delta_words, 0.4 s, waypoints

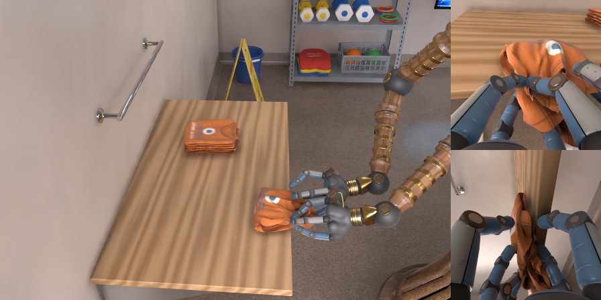R 214 1059 1216, -99 15 -4, 14 69 -71, 61, tips 0 -40 179, 41 0 179, 0 41 179, -41 0 178. L 202 1066 1100, -92 31 23, -6 -71 70, 4, tips 0 14 179, 13 2 180, -2 -9 180, -14 -2 179. Base. Camera 1080, -2 57 82, 100 3 0

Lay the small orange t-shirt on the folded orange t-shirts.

R left 2 down 4 near 7 ccw 1 tipright 3 close 14t500508500i494500500m500494500r506500500 L left 1 near 1 tipaway 1 cw 2 close 4t500474483i463498472m502538471r535503474 B500500500
